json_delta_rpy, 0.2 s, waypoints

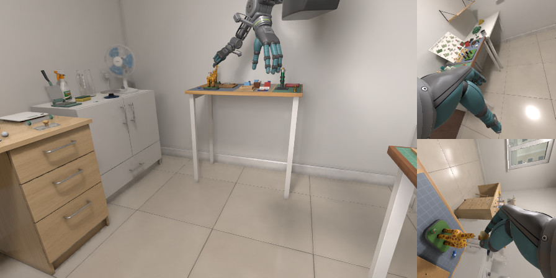R 423 -531 999, 66 -28 -70, 39 92 1, 5, tips 15 32 125, 16 59 126, 7 45 63, -11 43 56. L 272 409 1017, 7 -4 -100, 27 -96 6, 96, tips 15 12 123, 21 -106 124, 4 -106 125, -13 -107 122. Base. Camera 443 1232 1063, 3 -94 -34, -100 -1 -3

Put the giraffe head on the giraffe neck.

{"right": {"position": {"x": -1.3, "y": 1.4, "z": -4.1}, "rotation": {"roll": -0.5, "pitch": 0.9, "yaw": -1.0}, "grip": 0.00, "thumb": {"thumb_x": 0.9, "thumb_y": 12.6, "thumb_z": -4.1}, "index": {"index_x": 2.2, "index_y": -11.2, "index_z": -4.3}, "middle": {"middle_x": 0.0, "middle_y": 0.0, "middle_z": -0.1}, "ring": {"ring_x": 0.0, "ring_y": 0.0, "ring_z": -0.1}}, "base": {"forward": 0.0, "left": 0.1, "turn_left": 0.0}}
